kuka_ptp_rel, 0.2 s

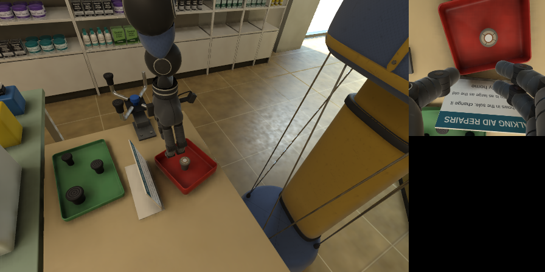R joints 86 29 -111 109 -69 -11 67, 653 -88 990, 0 0 -100, -21 98 0, 48, tips 0 -36 177, 15 35 178, -15 35 178. Torso joints 946. Base. Camera 702 333 1457, -25 -65 -72, -96 28 8

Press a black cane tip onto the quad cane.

PTP_REL {A1 1.99, A2 -0.08, A3 0.61, A4 -3.92, A5 -0.55, A6 3.43, A7 -3.53}
GRIP(48.1)
SET_torso({t1 1.3})
